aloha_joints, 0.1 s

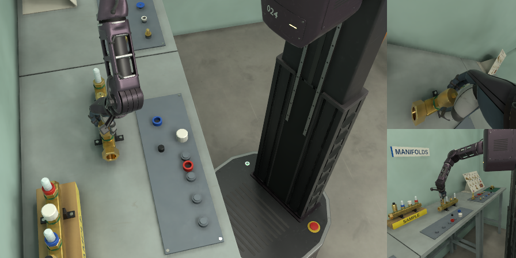R joints 85 25 -138 86 65 -72 156, 484 -233 113, -1 0 -100, 19 -98 0, 39, tips 13 13 104, 20 64 105, 4 64 105, -9 36 47, -18 35 43. Torso joints 851. Base. Camera 786 498 1123, -38 -46 -80, -77 63 0
[1.478, 0.442, -2.408, 1.497, 1.140, -1.254, 2.716, 0.48, 0.013, 0.013, 0.104, 0.020, 0.064, 0.105, 0.004, 0.064, 0.105, -0.009, 0.036, 0.047, -0.018, 0.035, 0.043, 0.851, 0.000, 0.000, 0.000]

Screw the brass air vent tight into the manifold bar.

[1.443, 0.612, -2.335, 1.686, 0.720, -1.196, 2.445, 0.49, 0.013, 0.012, 0.104, 0.020, 0.065, 0.105, 0.005, 0.065, 0.105, -0.009, 0.035, 0.052, -0.018, 0.033, 0.047, 0.849, 0.000, 0.000, -0.001]
